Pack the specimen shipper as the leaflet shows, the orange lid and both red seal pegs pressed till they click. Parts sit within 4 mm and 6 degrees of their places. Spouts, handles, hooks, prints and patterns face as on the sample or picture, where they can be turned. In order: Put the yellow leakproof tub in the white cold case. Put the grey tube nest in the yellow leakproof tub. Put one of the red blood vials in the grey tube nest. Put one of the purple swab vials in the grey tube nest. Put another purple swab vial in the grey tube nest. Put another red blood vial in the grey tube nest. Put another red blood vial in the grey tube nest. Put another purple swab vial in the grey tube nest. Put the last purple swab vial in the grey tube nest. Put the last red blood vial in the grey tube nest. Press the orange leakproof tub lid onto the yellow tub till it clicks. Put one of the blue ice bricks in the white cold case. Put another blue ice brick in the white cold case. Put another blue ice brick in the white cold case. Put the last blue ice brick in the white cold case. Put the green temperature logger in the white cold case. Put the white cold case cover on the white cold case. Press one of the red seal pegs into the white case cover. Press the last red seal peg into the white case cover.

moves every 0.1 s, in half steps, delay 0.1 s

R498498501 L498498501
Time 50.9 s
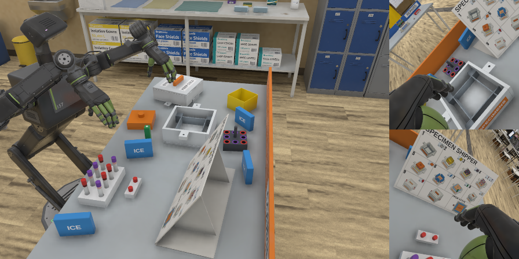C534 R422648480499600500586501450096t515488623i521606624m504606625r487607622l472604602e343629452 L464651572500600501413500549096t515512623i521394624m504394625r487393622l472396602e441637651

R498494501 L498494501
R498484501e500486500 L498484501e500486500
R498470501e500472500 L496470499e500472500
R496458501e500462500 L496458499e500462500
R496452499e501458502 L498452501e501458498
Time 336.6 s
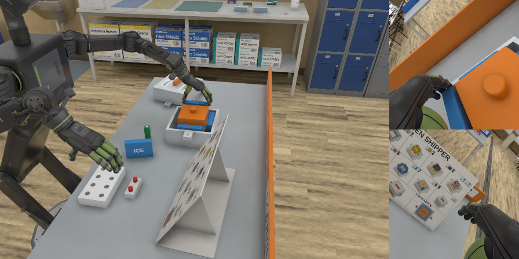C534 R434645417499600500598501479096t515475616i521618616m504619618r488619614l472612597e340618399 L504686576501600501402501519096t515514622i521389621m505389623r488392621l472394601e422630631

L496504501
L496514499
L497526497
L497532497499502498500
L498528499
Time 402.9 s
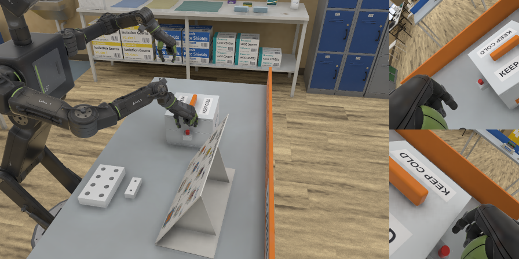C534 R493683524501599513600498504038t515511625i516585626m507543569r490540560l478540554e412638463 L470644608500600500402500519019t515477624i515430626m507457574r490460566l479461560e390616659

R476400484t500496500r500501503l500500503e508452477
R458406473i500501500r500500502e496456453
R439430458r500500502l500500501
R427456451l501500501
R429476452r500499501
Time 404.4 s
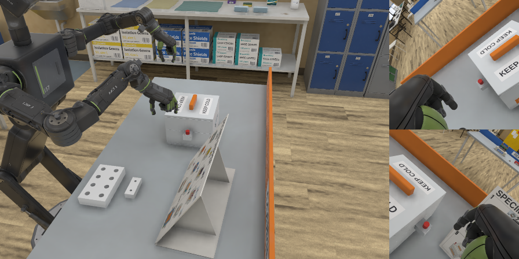C534 R473660510501599513600498504047t515504625i515589626m507544574r490540566l478539559e405630440 L470644608500600500402500519019t515477624i515430626m507457574r490460566l479461560e390616659

hold
hold
hold
hold
hold
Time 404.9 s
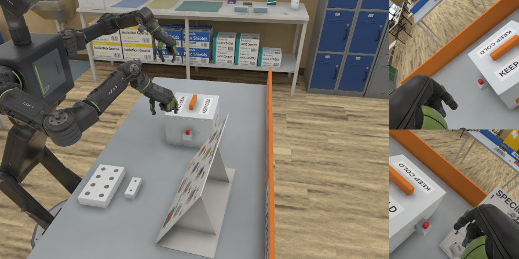C534 R473660510501599513600498504047t515504625i515589626m507544574r490540566l478539559e405630440 L470644608500600500402500519019t515477624i515430626m507457574r490460566l479461560e390616659

done
